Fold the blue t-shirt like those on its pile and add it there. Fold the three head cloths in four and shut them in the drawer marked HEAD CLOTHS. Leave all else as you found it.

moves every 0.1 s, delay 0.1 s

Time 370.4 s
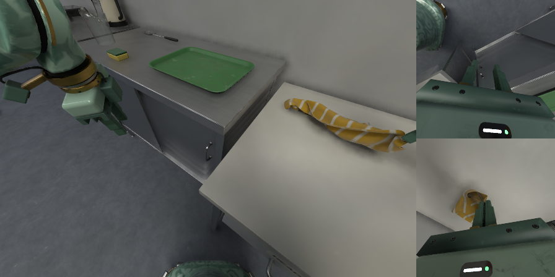C550 R621567301502599515411509455002e636536226 L443563313501599517474484595036e380534279 E500550

R498499476498498500500
R498500487
R499500495
hold
hold
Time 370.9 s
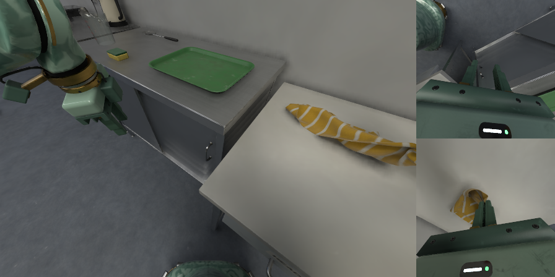C550 R620567295501599514412508453002e636536221 L443563313500599517474484595036e380534279 E500550

hold
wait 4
R499499501 B500500499
R497499502 B500500498
R496500503500499500500 B500499496
R495500504 B500499494
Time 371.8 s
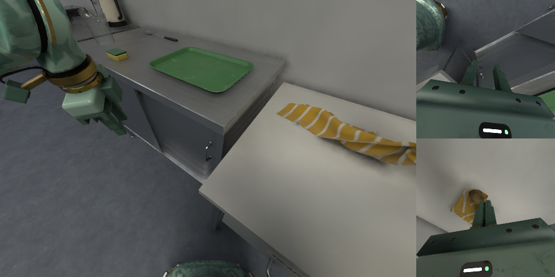C550 R620566295502599513412508453002e636536222 L443563313500599517474484595036e380534279 E500550

R495500505500499500500 B500499493
R493499506500498500500 B500499492
R491499507501498500500 B500498491
R490499508501498500500 B500498489
R489500510500497500500 B501498488
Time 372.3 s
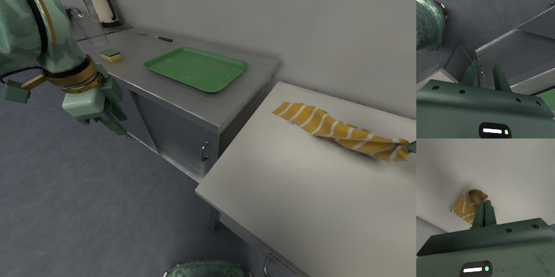C550 R616567299501599514413508451002e636536226 L443563313500599517474484595036e380534280 E500550

R487500511500497500500 B501497487
R485500511500497500500 B500497486
R485499511500497500500 B500497484
R484499511500497500500 B500497483
R483500513500496500500 B500497482
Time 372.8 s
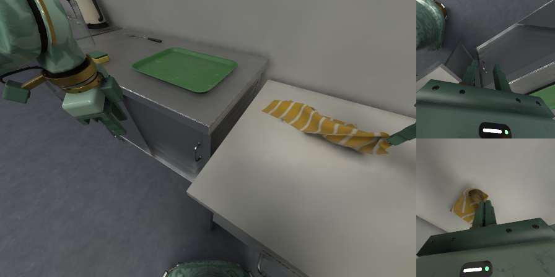C550 R609566305501599514416508446002e636535235 L443563313500599517474484595036e380534280 E500550

R482500514500496500500 B500497481
R480499514501496501500e497495520 B500496480
R479499514501496501500e495493520 B501496479
R479499514501496500500 B501496478
R477500514500495500500 B500496478
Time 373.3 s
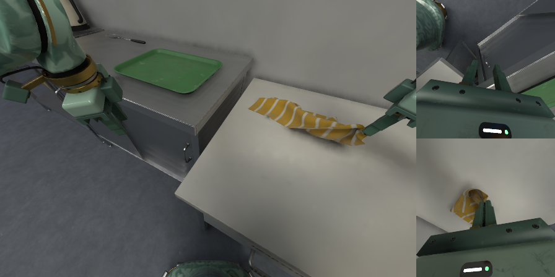C550 R598567313499599514420508440002e633533246 L443563313500599517474484595036e381534280 E500550

R476499514500495500500 B500496478
R476499514500495500500 B500496477
R475500514500495500500 B500496476
R474499514501495500500 B500495475
R473499514501495500500 B501495475
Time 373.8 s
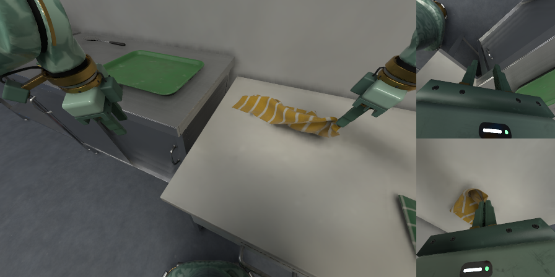C550 R585567321499599513426508433002e629532258 L443563313500599517474484595036e381534280 E500550

R473500513500495501500 B501496475
R472500513500495501500 B500496475
R472499512501495500500 B500495475
R473499511501495500500 B500495475
R473500511500495500500 B500495475
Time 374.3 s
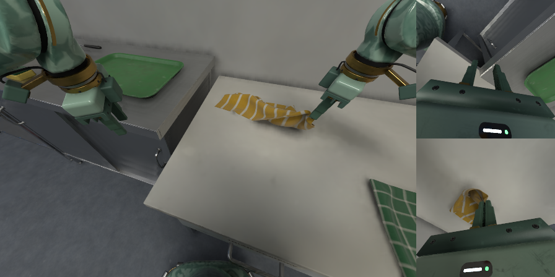C550 R571567328497599514433508427002e621531271 L443563313500599517474484595036e381534280 E500550

R471499511500495500500 B501496475
R472498510501495500500 B501496475
R472499510501495501500 B500496476
R473500508500495501500 B500495476
R473499507500495500500 B500495476
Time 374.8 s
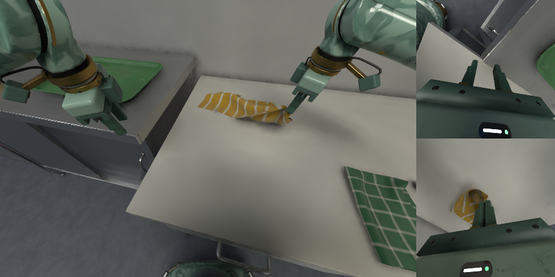C550 R556567334495599513440508421002e612530281 L443563313500599517474484595036e381534280 E500550

R474499508500496500500 B500496477
R474499507501496500500 B500496478
R474499506501496500500 B501496479
R476500505500496500500 B501496480
R477500505500496500500 B500497480
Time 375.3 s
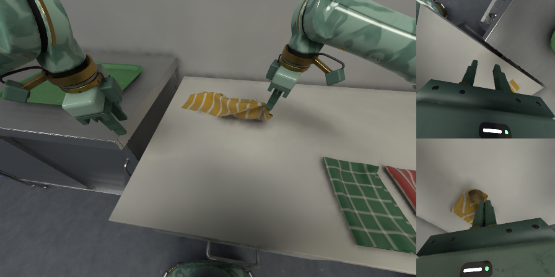C550 R542567338495599513446508416002e601529290 L443563313500599517474484595036e381534280 E500550

R478499504501496501500 B500497481
R479498503501496501500 B500497482
R480500503500496500500 B500497483
R481500503500497500500 B500497484
R482499502500497500500 B501497486
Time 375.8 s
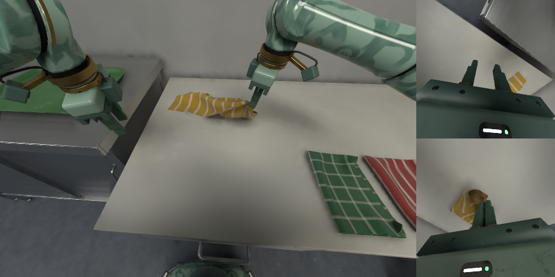C550 R530567340494599512452508412002e592528295 L443563313500599517474484595036e380534280 E500550

R485499502 B501497487
R486499501501498500500 B500498488
R487499501501498500500 B500498489
R488499500500498500500 B500498490
R491500501500498500500 B500499492
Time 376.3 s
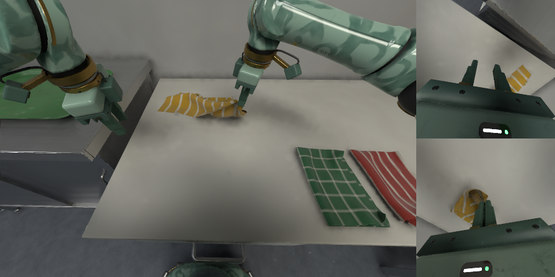C550 R522566342493599512456508411002e586528298 L443563313500599517474484595036e380534280 E500550

R493500500 B500499494
R493499499500499500500 B500499495
R495499500 B500499496
hold
R499499500 B500500499
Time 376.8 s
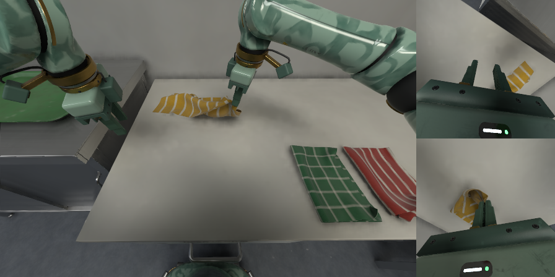C550 R519567342493599512458508410002e583528299 L443563313500599517474484595036e380534279 E500550

hold
hold
hold
R505499493 L502501503500501500500
R510499486 L504502507499502500500
R516500479500499500500 L508503512499503501500
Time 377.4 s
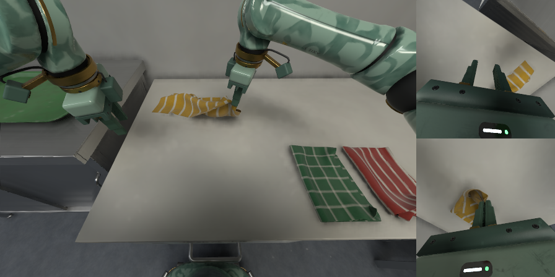C550 R520566340493599512457508410002e586528298 L443564314501599517475484596036e381535280 E500550

R520500474500498499500 L510504516499503501500
R522500471 L510505517498503501500
R522500470 L509506517498503500500
R521500470499498500500 L509506517499504500500
R522499470 L510505517499504501500
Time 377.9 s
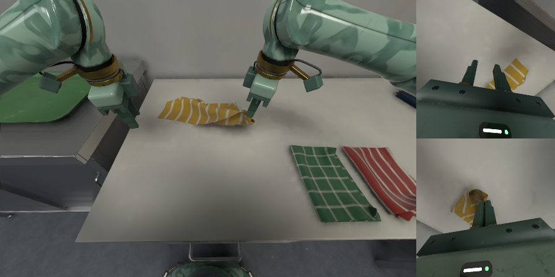C550 R531567326493599513459509409002e600527290 L448567323501599513481488597036e388538287 E500550

R522499470500499499500 L510505517499504501500
R522500470500499499500 L510505517499504500500
R521500470499498499500 L509505517499503500500
R521500471 L509505517499503501500
R518500477 L508504513499503501500e515508509
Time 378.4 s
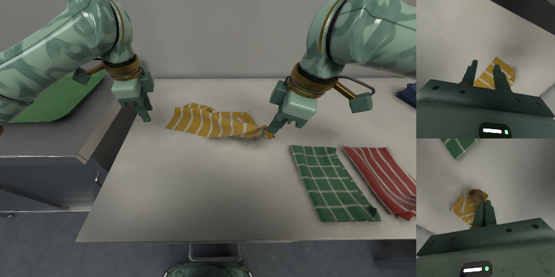C550 R542567311494599513462510408002e614526279 L453570333500600510488490599036e396540293 E500550

R513499483500499500500 L505502509499502500500e511507506
R506499490 L502501505
hold
hold
hold
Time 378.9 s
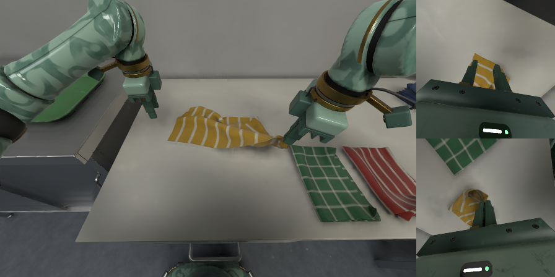C550 R546567305494599513463510408002e617527275 L455571337500600508490492599036e399542294 E500550

hold
hold
L504504497500503500500
L509510494499505500500
L514516492498508500500
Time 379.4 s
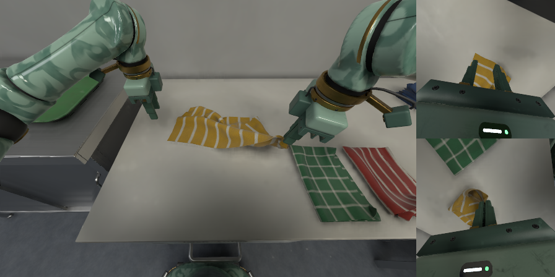C550 R546567305494599513463510408002e617527275 L457573335500600508494492600036e400544295 E500550

L517521490497510501500
L515526490496512501500
L511528492496512500500
L507530495498509500500
L503530497499505500500
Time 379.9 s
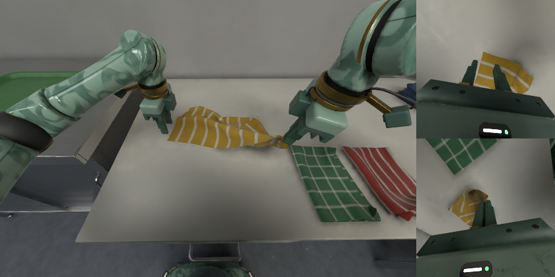C550 R546567305494599513463510408002e617527275 L463587332500600502513498599036e405554295 E500550

L501524499499503500500e504524495
L500517499
L500509499
L499500500
hold
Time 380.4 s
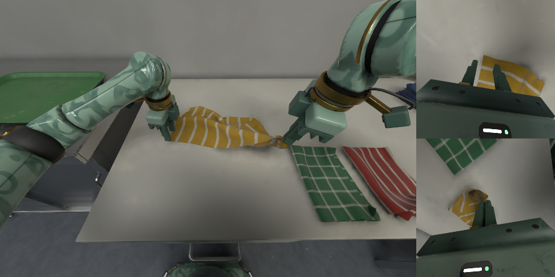C550 R546567305494599513463509408002e617527275 L464593332500600501516499599036e405560294 E500550

hold
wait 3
Le497492501
Le495488501
hold
hold
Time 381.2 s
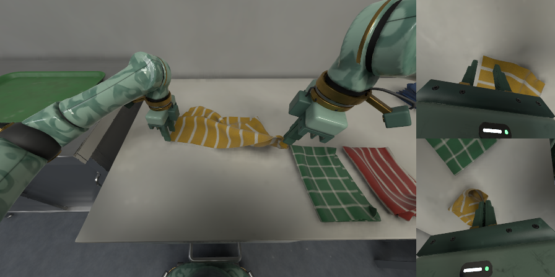C550 R546567305494599513463510408002e617527275 L463593332500600501516499599036e404556294 E500550

L500499500
hold
hold
R500499499
hold
Le496488501
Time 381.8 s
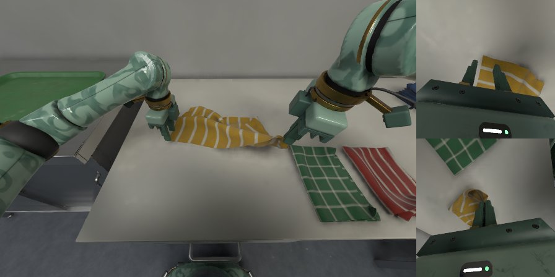C550 R546567305494599513463510408002e617527275 L463593332500600501516499599036e404556295 E500550

Le493475502
Le492468502
Le494467501
Le496467501
Le498466500
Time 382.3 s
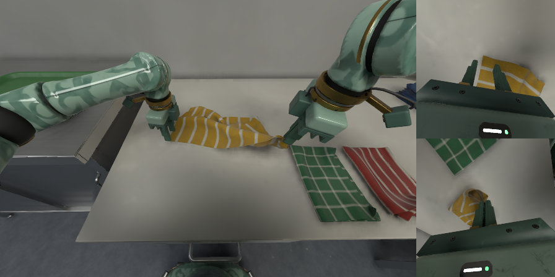C550 R546567305494599513463510408002e617527275 L464593332500600501516499599036e401541295 E500550

Le501466500
Le503465499
Le505470499
hold
hold
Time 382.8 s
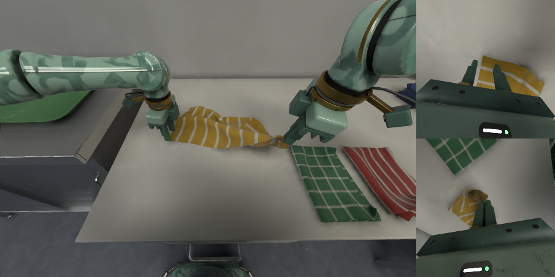C550 R546567305494599513463510408002e617526275 L464593332500600501516499599036e402526295 E500550

hold
hold
L499502499
L498504499
L498505499
L498505499500499501500
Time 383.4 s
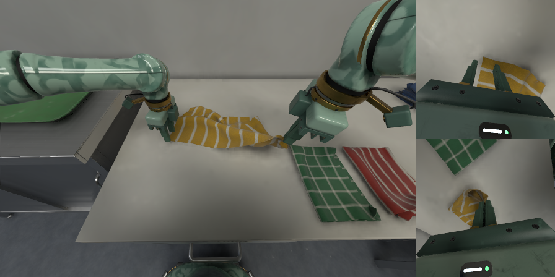C550 R546567305494599513463510408002e617526275 L463594332500600501516499599036e402527295 E500550

hold
hold
L500500499
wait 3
L500501500
L500506500
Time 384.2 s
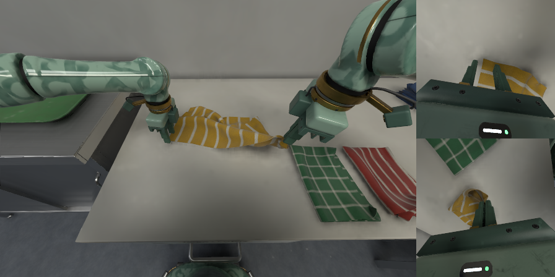C550 R546567305494599513463510408002e617526275 L463595332500600501515499599036e402527295 E500550

L500508499
L500507499
L500505499
L500504500
hold
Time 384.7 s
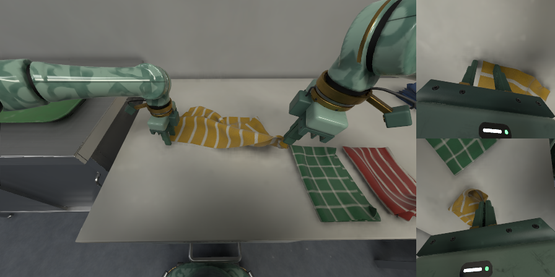C550 R546567305494599513463510408002e617526275 L463599332500600501515499599036e402529295 E500550

L500503499
L500503499500500500500
hold
hold
hold
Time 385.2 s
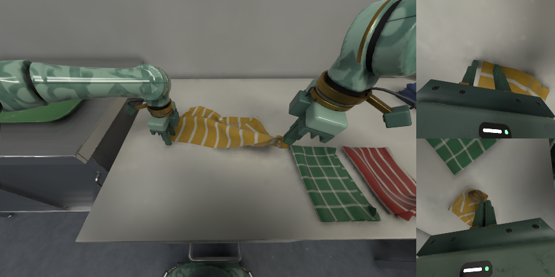C550 R546567305494599513463510408002e617527275 L463599332500600502515498599036e402529295 E500550

L499502499499500500493
hold
L500502499499500500493
hold
L500502499500500500493
